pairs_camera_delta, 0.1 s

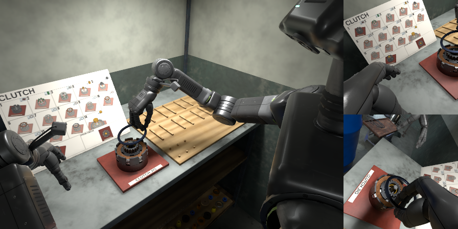R -105 43 799, 2 84 54, -81 33 -48, 3, tips 15 37 124, 23 55 126, 6 56 125, -10 43 56, -22 42 51. L -298 156 591, 28 72 64, 52 45 -73, 96, tips 15 12 123, 21 -106 124, 4 -106 125, -13 -107 122, -28 -104 102. Base. Camera 1349, 2 -85 -52

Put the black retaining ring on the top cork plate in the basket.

R: position x=-7 y=+14 z=-10 rotation rx=+0.2 ry=-4.1 rz=-2.0 grip=-3 thumb thumb_x=+2 thumb_y=+20 thumb_z=-8 index index_x=-2 index_y=-13 index_z=-5 middle middle_x=+0 middle_y=-11 middle_z=-5 ring ring_x=+0 ring_y=+0 ring_z=+0 little little_x=+1 little_y=-1 little_z=+0 | L: position x=+0 y=+0 z=+0 | base forward=+0 left=+0 turn_left=+0.0
